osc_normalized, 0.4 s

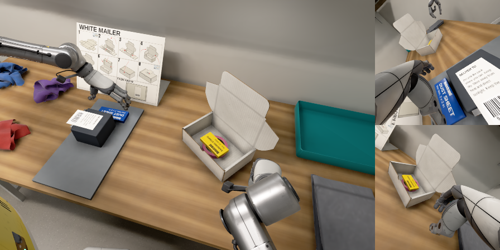R 620 -198 152, 8 3 -100, 90 42 9, 40, tips 14 23 134, 25 79 135, 7 79 135, -11 43 71. L 493 431 84, 0 0 -100, -57 82 0, 104, tips 6 32 121, 25 -134 120, 6 -133 121, -11 -133 118. Base. Camera 266 -282 754, 45 47 -76, 74 -67 3

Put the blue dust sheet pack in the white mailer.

[0.001, 0.002, 0.000, 0.000, 0.000, 0.000, 0.24, 0.000, 0.000, 0.000, 0.000, 0.000, 0.000, 0.000, 0.000, 0.000, 0.000, 0.000, 0.000, -0.003, 0.002, -0.234, -0.004, 0.005, -0.015, -1.00, 0.002, -0.007, 0.022, 0.000, 0.014, 0.012, 0.000, 0.023, 0.024, -0.001, 0.015, 0.015, 0.000, 0.000, 0.000]
